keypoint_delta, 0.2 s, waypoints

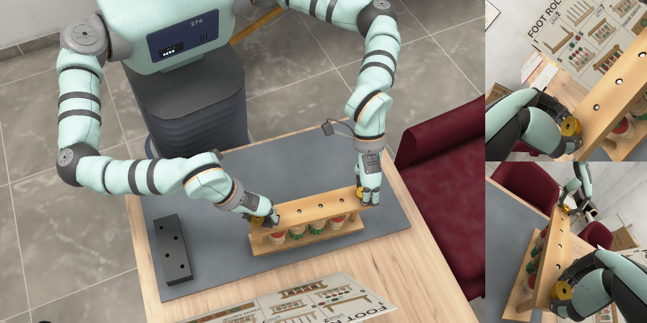R -16 910 394, -1 100 0, 98 1 -21, 22, tips 10 22 104, 18 56 105, 3 57 105. L 210 911 450, 0 100 1, -17 -1 98, 22, tips 12 -24 104, 17 -60 105, 3 -57 105. Camera 1077, -5 86 51, 100 5 0

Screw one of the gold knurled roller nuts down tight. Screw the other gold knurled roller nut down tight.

R500499498521501510481501493t503514497i499493498m500498500 L500499498514501485483501514t502488497i500509498m500503499
